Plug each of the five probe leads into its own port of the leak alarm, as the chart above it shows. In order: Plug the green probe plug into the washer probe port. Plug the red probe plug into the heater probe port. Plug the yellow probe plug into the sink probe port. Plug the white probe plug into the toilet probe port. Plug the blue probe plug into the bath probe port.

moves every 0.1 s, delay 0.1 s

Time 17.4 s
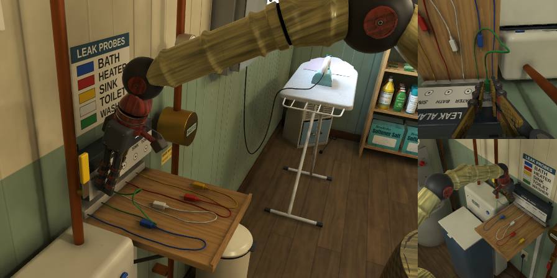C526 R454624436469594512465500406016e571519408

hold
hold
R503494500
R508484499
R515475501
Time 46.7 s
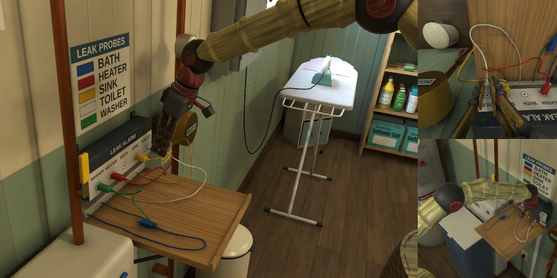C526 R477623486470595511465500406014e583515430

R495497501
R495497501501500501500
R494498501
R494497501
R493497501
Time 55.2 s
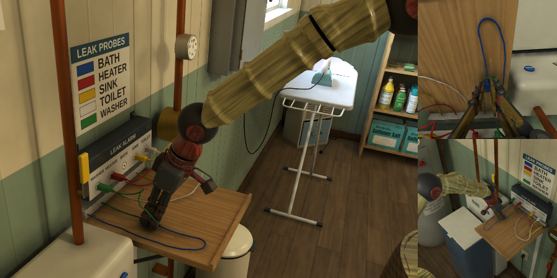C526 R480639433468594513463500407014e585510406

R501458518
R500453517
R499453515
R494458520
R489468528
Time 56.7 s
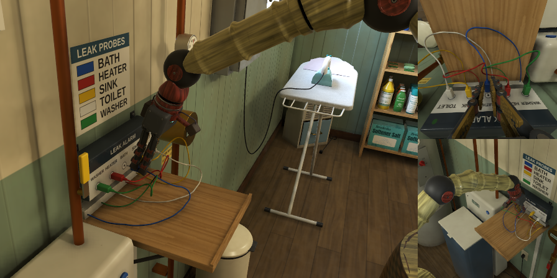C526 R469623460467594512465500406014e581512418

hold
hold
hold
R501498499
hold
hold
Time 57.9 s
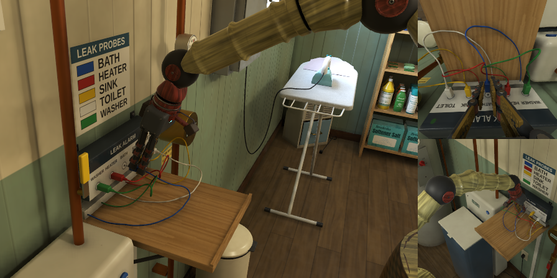C526 R468623461467594512465500406014e579513418

R495498502500500500500
R495498502
R495498502
R494498502
R493498503
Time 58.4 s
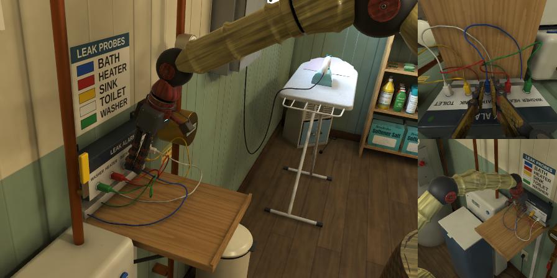C526 R465623461468594512465500406014e577515419

R492498503
R491498504
R492498503
R490498504
R487498505
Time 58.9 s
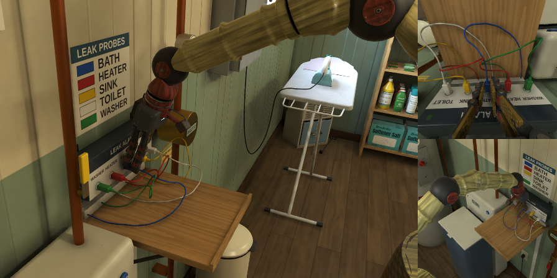C526 R464623462470595512465500406014e575517420

R500499501500500500500
R501498501501500502500
hold
hold
R500498501
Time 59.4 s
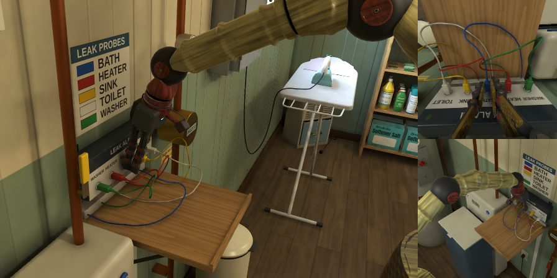C526 R464623462470595512465500406014e575516420

hold
R500498501500500502500
R501497500
R503497500501499502500
hold
R503497499
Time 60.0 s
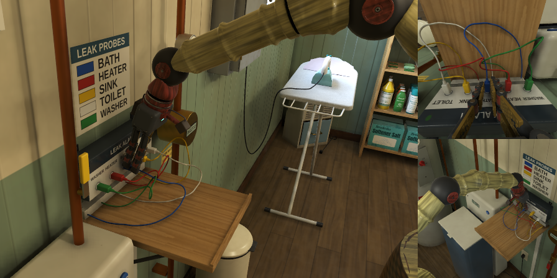C526 R464624462468594512465500406014e577515419

hold
hold
R502498500
hold
hold
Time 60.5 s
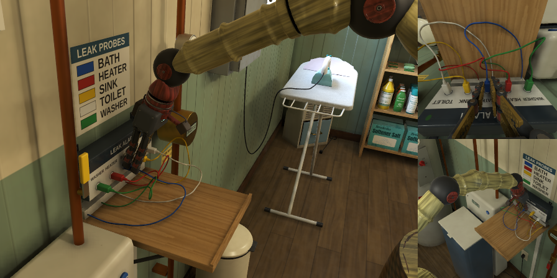C526 R464624462468594512465500406014e577515419

hold
R502498500500500500512
hold
hold
hold
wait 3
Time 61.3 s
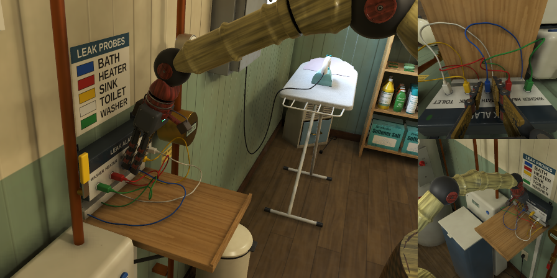C526 R464623462468594512465500406026e577515419

hold
R502495499
R505483498
R509471497500500501540
R518465495500500501540
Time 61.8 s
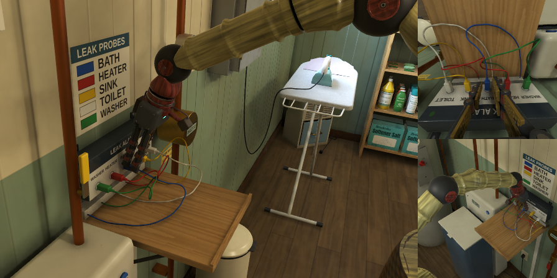C526 R466616461467594512465500406026e580512418

R528469491500500500540
R536479488500500500540
R541489486500500500540
R543494486500500500540
R542494487500500499540
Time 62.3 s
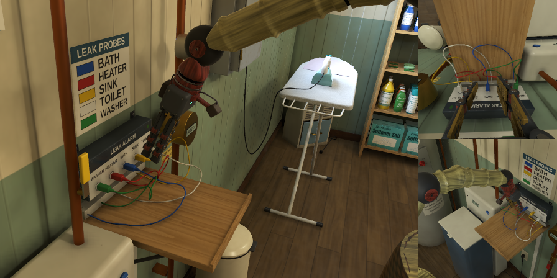C526 R484608454466593513465500406058e597499412

R538494488499500499540
R530495490499500499540
R517497495500500499540
R506499499500500499540
R501500500500500500539
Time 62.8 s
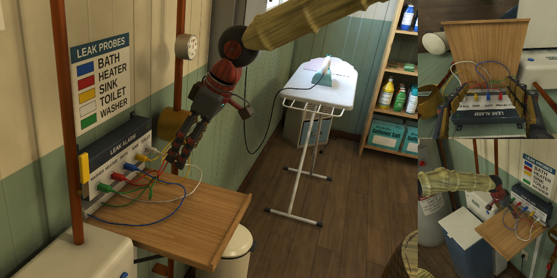C526 R496607450467593513465500406107e607494408

hold
hold
hold
hold
R501498501
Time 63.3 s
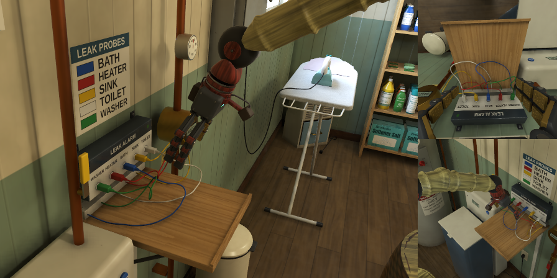C526 R496607450466593513465500406132e607494408

hold
hold
hold
hold
hold
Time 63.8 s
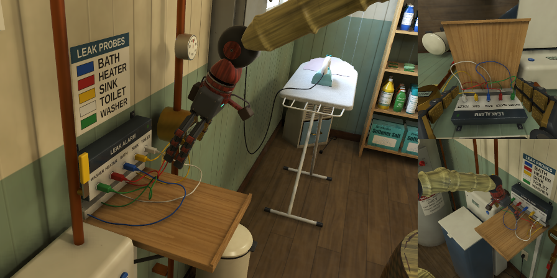C526 R496607450466593513465500406132e607494408

R501498500
hold
hold
hold
hold
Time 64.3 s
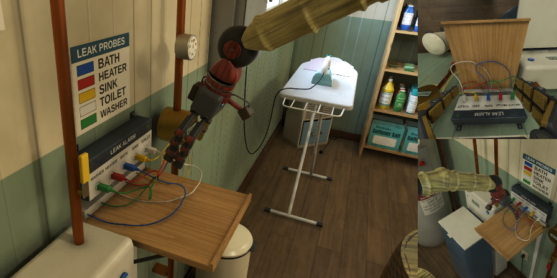C526 R496607450466593513465500406132e607494408

done
